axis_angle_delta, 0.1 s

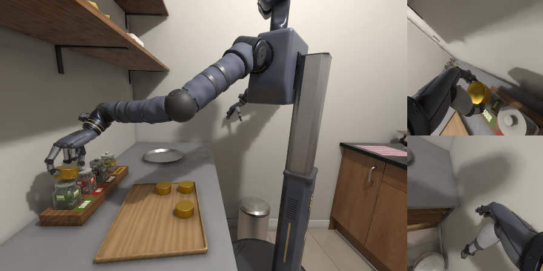R 441 -359 221, 0 0 -100, 100 0 0, 96, tips 15 -12 123, 21 106 124, 4 106 125, -13 107 122, -28 104 102. L 413 719 157, -5 22 -97, 23 -95 -22, 52, tips 15 -12 124, 24 -79 125, 6 -78 125, -10 -43 56, -22 -42 51. Base. Camera -249 866 395, 61 -76 -22, -78 -63 2

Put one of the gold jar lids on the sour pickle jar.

right position: 0.0 0.0 0.0
left position: 0.1 0.0 -0.9; rotation: 0.95 0.32 0.00 0.9; gripper: 3.8; thumb: 0.1 -2.2 -0.4; index: -0.1 1.1 -0.2; middle: 0.0 1.2 -0.3; ring: 0.0 0.1 0.0; little: 0.0 0.0 0.0
base: 0.0 0.0 0.0
